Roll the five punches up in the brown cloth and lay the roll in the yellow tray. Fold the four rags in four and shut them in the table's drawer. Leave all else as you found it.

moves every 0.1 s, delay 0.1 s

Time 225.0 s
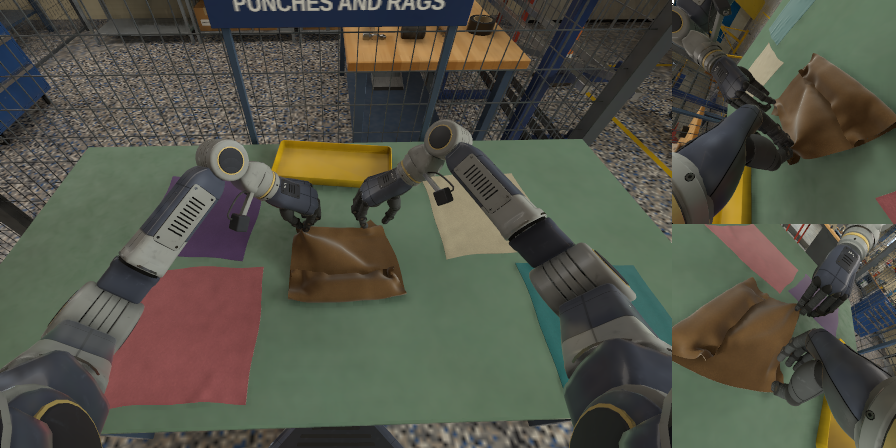C552 R523636358498600500400498491033t514522624i522571626m503570626r488569621l472572609e587596298 L483631352501599514400502495000t513462624i521450626m506450626r487453622l472451609e414606288 E500552

R499511499i499499499m501500499
R500509498
R500507498
R500504499
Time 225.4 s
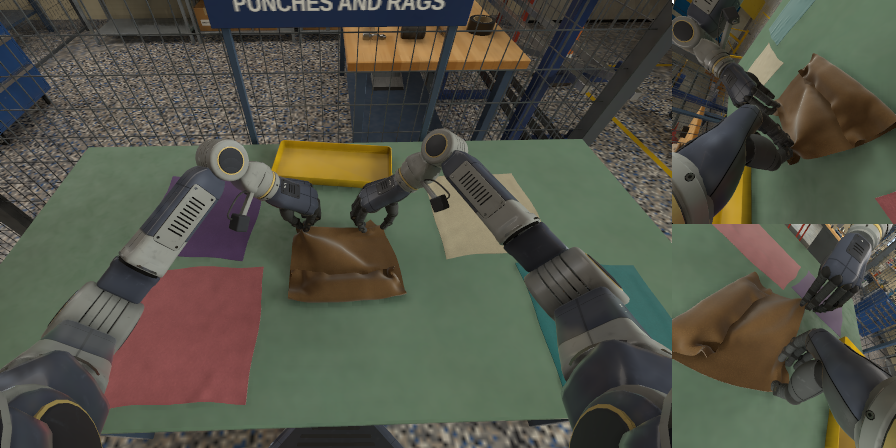C552 R523641358498600500400498491032t515523624i521570625m504570625r488570621l473573609e586598297 L483631352501599514400502495000t513462624i521450626m506450626r487453622l472451609e414606288 E500552

hold
hold
hold
R500501499
R500504499
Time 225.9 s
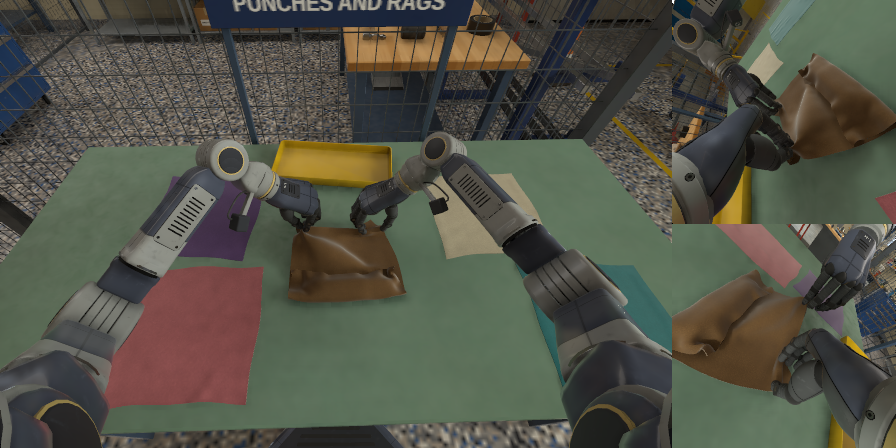C552 R523641358498600500400498491032t515523624i521570625m504570625r488570621l473573609e586598297 L483631352501599514400502495000t513462624i521450626m506450626r487453622l472451609e414606288 E500552

R500506499
R500507499e500498502
R500507499e500498502
R501505499e498501501
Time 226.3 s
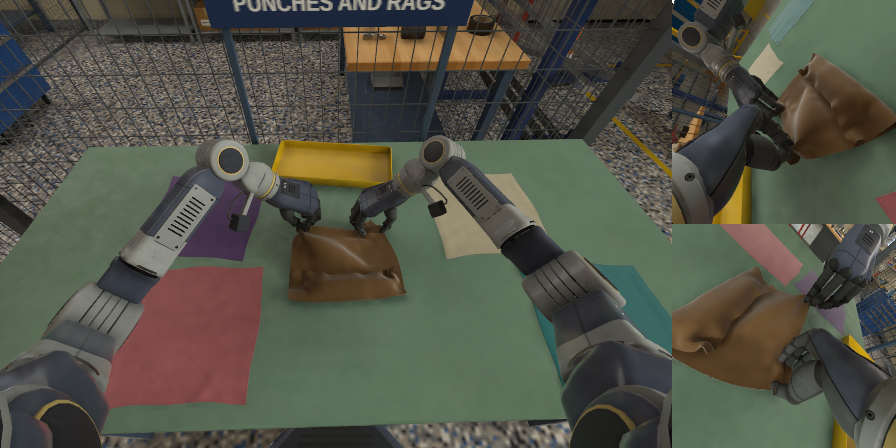C552 R523644358498600500400498491032t515523624i521570625m504570625r488570621l473573609e586598297 L483631352501599514400502495000t513462624i521450626m506450626r487453622l472451609e414606288 E500552

hold
hold
hold
R499501499t500504500i500496500m500496500r500496500l500496500
R498501499
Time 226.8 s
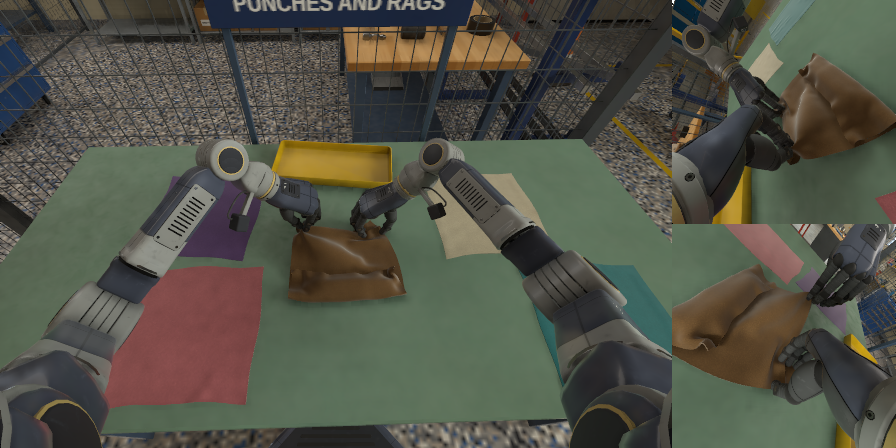C552 R523645359498600500400498491032t515523624i521570625m504570625r488570621l473573609e585598297 L483631352501599514400502495000t513462624i521450626m506450626r487453622l472451609e414606288 E500552

R498501498i500495500m500496500r500496500l500495500
R498501498t500503500i500495500m500496500r500496500l500495500
R498501499t500503500i500495500m500496500r500496500l500495500
R498501499t500503500i500495500m500496500r500496500l500495500
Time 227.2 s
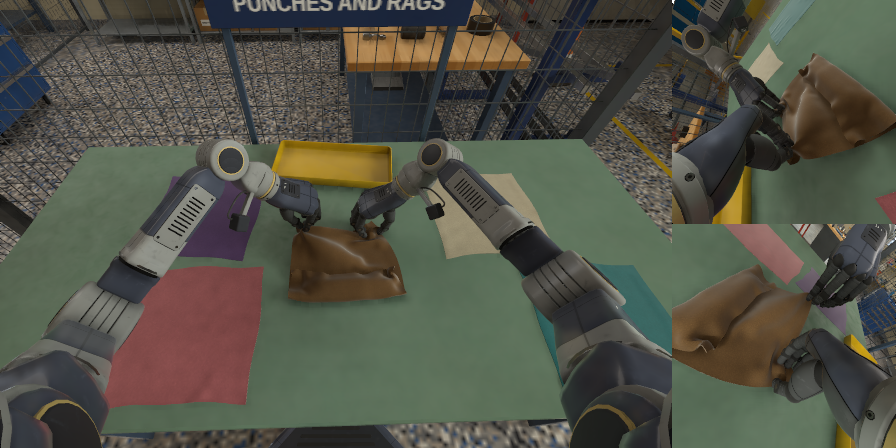C552 R522645359498600500400498491021t515528624i521563625m504564625r488564621l473565609e585599297 L483631352501599514400502495000t513462624i521450626m506450626r487453622l472451609e414606288 E500552

R498501499t500503500i500495500m500495500r500496500l500495500
Rt500504500i500494500r500496500l500494500
R499501498i500494500m500495500r500496500l500494500
R498501498t500504500i500493499m500495500r500496500l500494500
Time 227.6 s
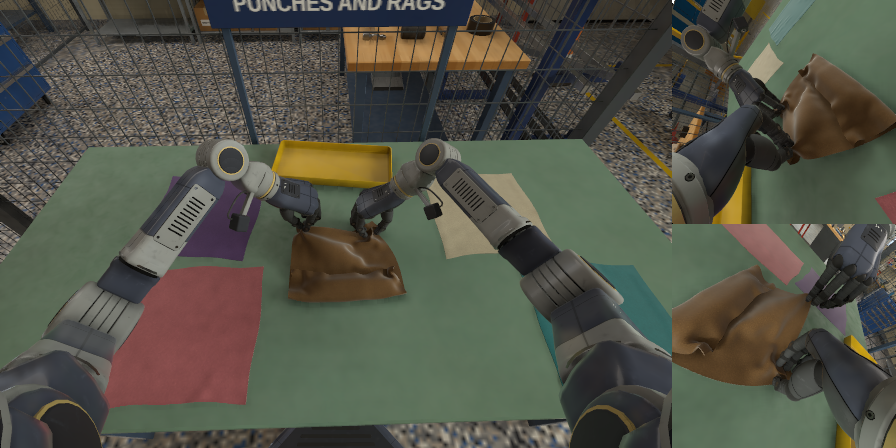C552 R521645359498600500400498491012t515532624i521558626m504559625r488559621l472558610e585599297 L483631352501599514400502495000t513461624i521450626m506450626r487453622l472451609e414606288 E500552

Rt500504500i500493499m500495500r500496500l500494500
R499501499t500504500i500493499m500495500r500496500l500494500
R499501499t500504500m500495500r500495500l500494500
R499501499t500505500i500494499m500495500r500495500
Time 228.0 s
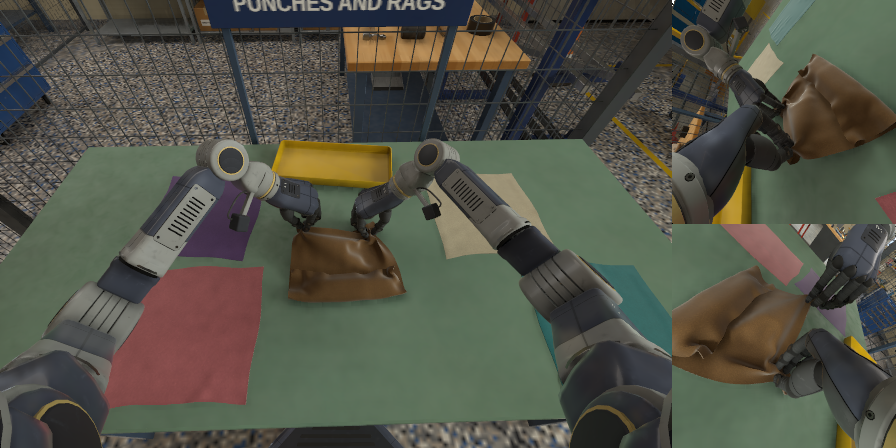C552 R520645358498600500400498491003t515535624i521553626m504554625r488554621l472552610e584599298 L483631352501599514400502495000t513461624i521450626m506450626r487453622l472451609e414606288 E500552

Rt500506500i500494499m500495500r500495500
Rt500505500m500494500r500495500
Rt502515495i499492497m500495497
R500502498t503527489i498486494m500492495
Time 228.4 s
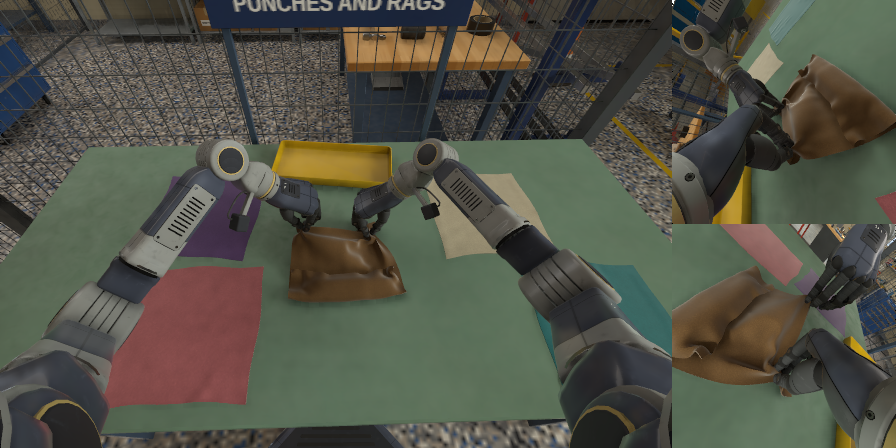C552 R520645359498600500400498492000t515535626i521550626m504550627r487548622l472549610e584599298 L483631352501599514400502495000t513461624i521450626m506450626r487453622l472451609e414606288 E500552

Rt504536483i497481491m501490494
hold
hold
hold
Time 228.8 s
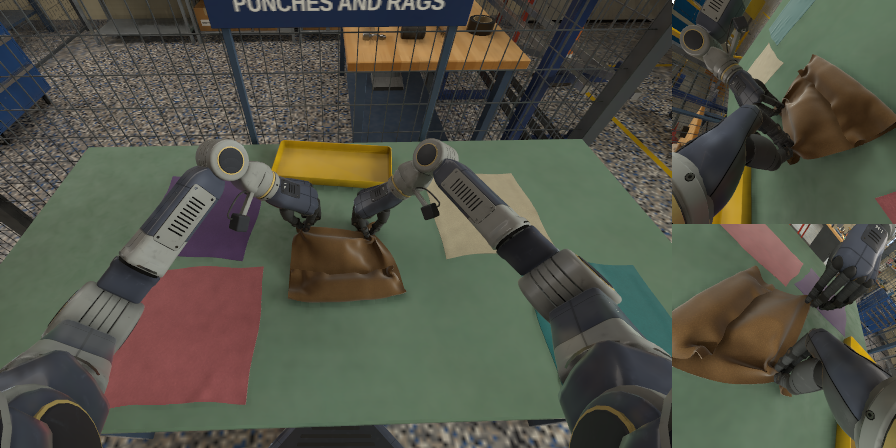C552 R520645359498600500400498492000t515536625i522550625m505551626r487547621l472549610e584599298 L483631352501599514400502495000t513461624i521450626m506450626r487453622l472451609e414606288 E500552

R501497498
R502492498
R503487498
R504484497501500500500
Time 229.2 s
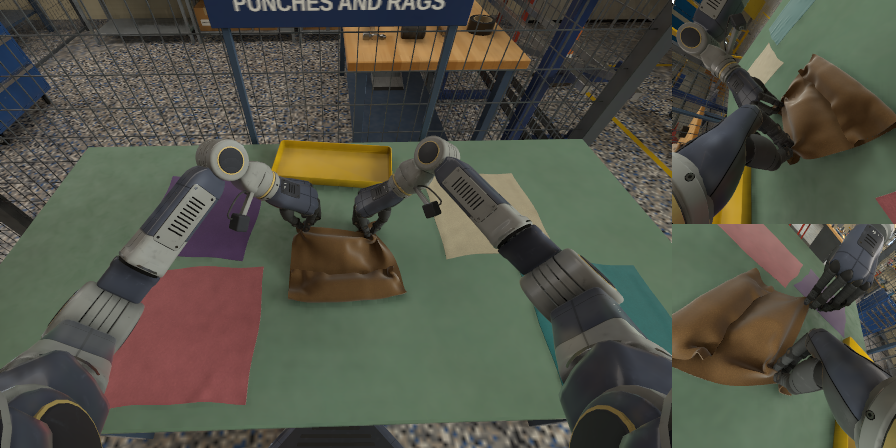C552 R521641358498600500400498491000t515537625i523550626m505551626r487547621l472549610e585598297 L483631352501599514400502495000t513461624i521450626m506450626r487453622l472451609e414606288 E500552

R504483495504501500500
R504483494506501500500
R505484493506501500500
R504485492506502501500
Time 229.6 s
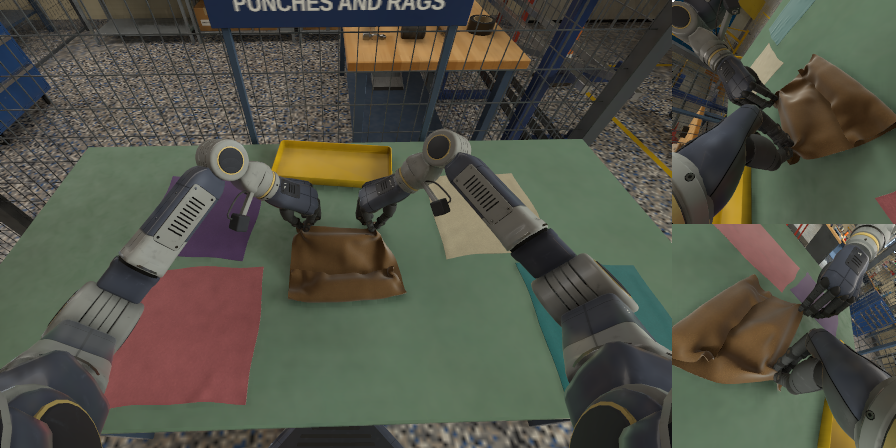C552 R522635356498600507400499493000t515537625i523550626m505551626r487547621l472549610e589598294 L483631352501599514400502495000t513461624i521450626m506450626r487453622l472451609e414606288 E500552

R503487493505502501500e511500492
R503490494504501500500
R502494496
R500498498501500500500
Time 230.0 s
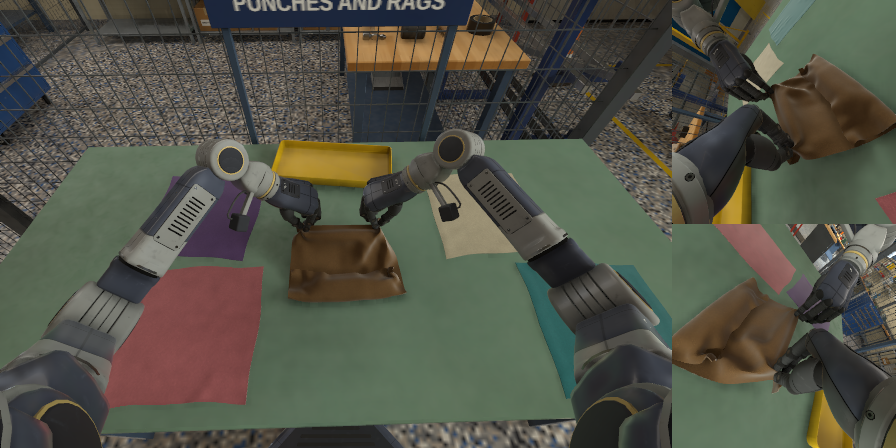C552 R524630354498599514400498495000t515537625i523550626m505551626r487547621l472549610e593599292 L483631352501599514400502495000t513461624i521450626m506450626r487453622l472451609e414606288 E500552

hold
hold
hold
R501497495501500500500 L500497496501500500500
R501495492502500500500 L500494493502500500500
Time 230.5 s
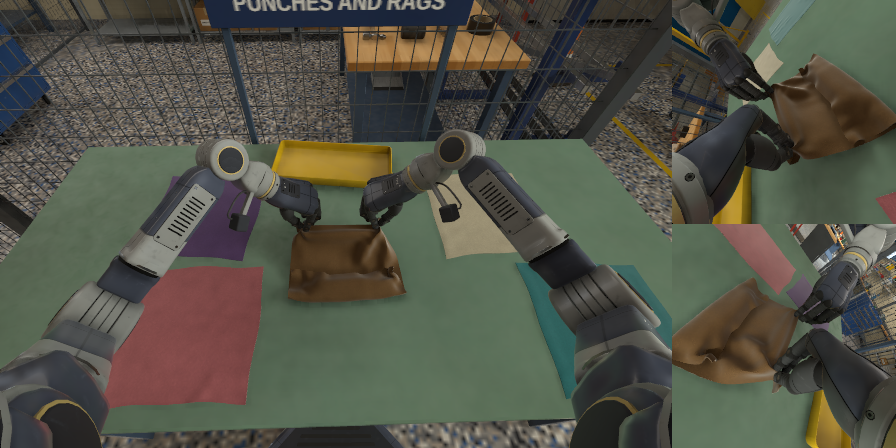C552 R524630354497599515400498495000t515537625i523550626m505551626r487547621l472549610e594599291 L483630351501599515400502495000t513461624i521450626m506450626r487453622l472451609e414606287 E500552

R502493489503500500500 L500493489503500500500
R502491488503500500500 L501492488503500500500
R502490486504500500500t504534484i496481491 L501490486504500500500
R502490485504500500500 L501489485505500501500
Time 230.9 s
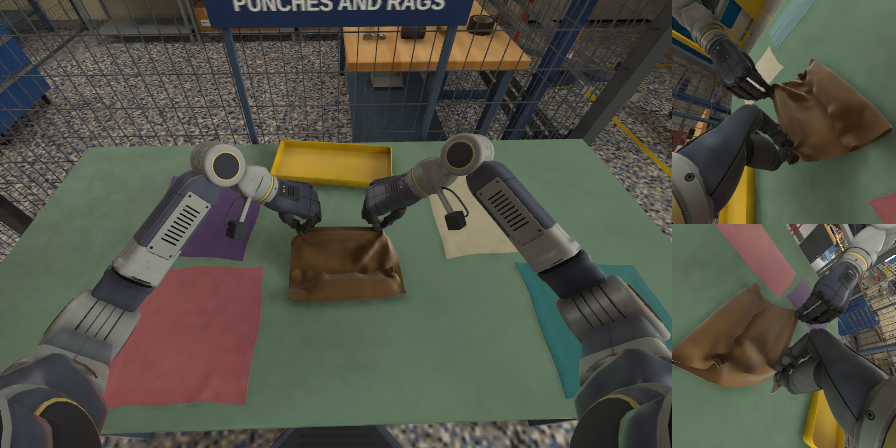C552 R524626349497598520400498495000t515537625i523550626m505551626r487547621l472549610e596601287 L483627347501598520400502495000t513461624i521450626m506450626r487453622l472451609e412608284 E500552

R502490483504500500500 L501490483505500501500
R502490481505500500500 L501491481505500500500
R502492480506500500500 L501492480505500500500
R501494479506500501500 L501493479505500501500e496506487
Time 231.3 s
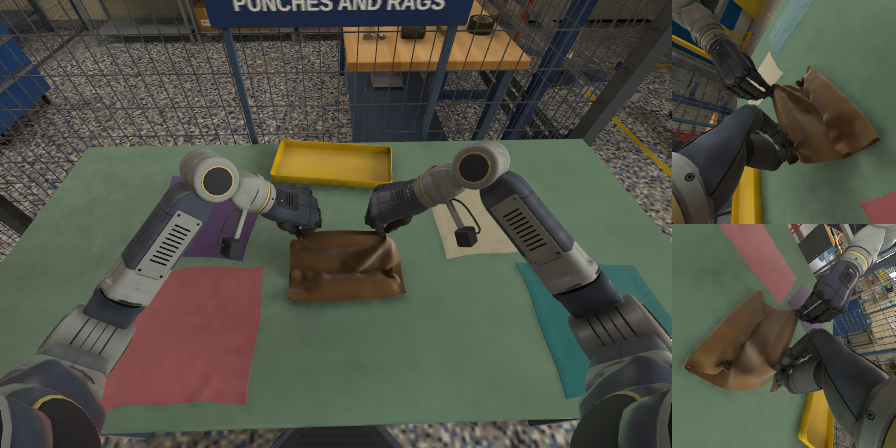C552 R525623342497596527400498495000t515537625i522550626m505551626r487547621l472549610e599604280 L484623339501596527400502495000t513461624i521450626m506450626r487453622l472451609e411611279 E500552

R501494479505500500500 L501494479506500501500e496506486
R502495479505500500500 L501496479506500500500e498509484
R502497479506500500500 L500497479505500500500e500510482
R501498478506500500500 L500499478505500501500e502511480
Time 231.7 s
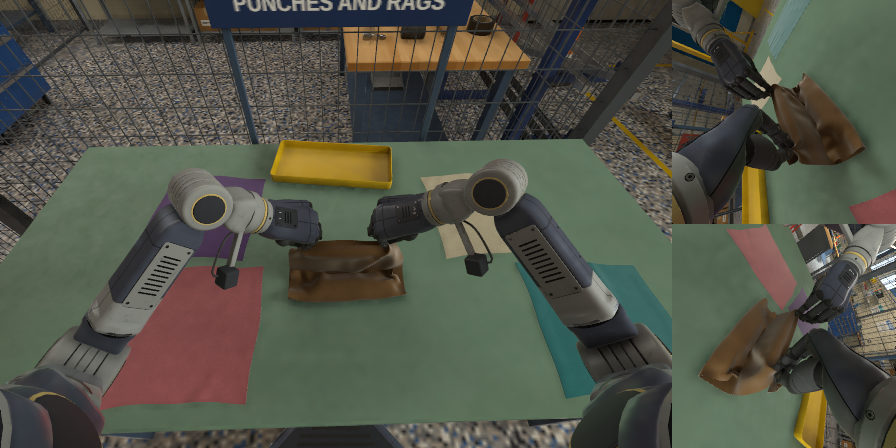C552 R526621334497593536400498495000t515537625i522550626m505551626r487547621l472549610e600608271 L484621331500593536400502495000t513461624i521450626m506450626r487453622l472451609e410615272 E500552

R501500478506500500500 L500501478506500501500e504513477
R501503478506500500500e500512473 L500503478507500500500e506514473
R501504478506500500500 L501504479507500500500
R501504479507500500500 L501505479507500501500
